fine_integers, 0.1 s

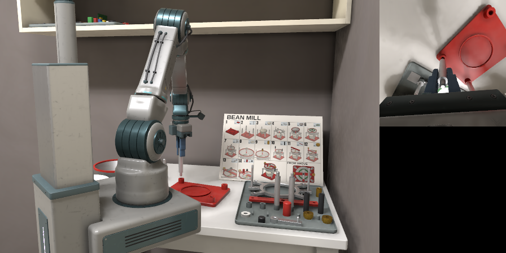R 401 307 139, -1 0 -100, -18 -98 0, 17. Base. Camera -401 -861 495, 58 80 -17, 81 -59 0
40149,30674,13937,31270,-2802,-78,1695,0,0,0

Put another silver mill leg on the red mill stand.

40150,30694,13315,31273,-2797,-76,0,12,0,3
